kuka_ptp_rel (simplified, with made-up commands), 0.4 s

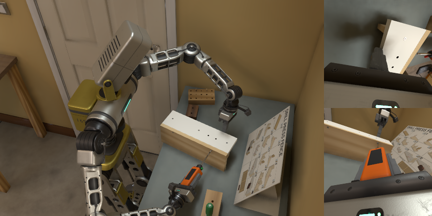R joints 14 44 -41 94 -32 42 -140, 422 -85 118, 30 95 1, 82 -26 51, 42. L joints 92 40 -108 78 -67 69 15, 508 191 131, -8 -29 -95, -27 -91 30, 0. Torso joints 469. Base. Camera 598 -909 1445, -24 65 -73, 96 29 -5

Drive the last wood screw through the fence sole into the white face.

R: PTP_REL {A1 0.09, A2 -0.26, A3 -0.12, A4 -0.17, A5 -0.14, A6 -0.07, A7 -0.02}
R: GRIP(31.8)
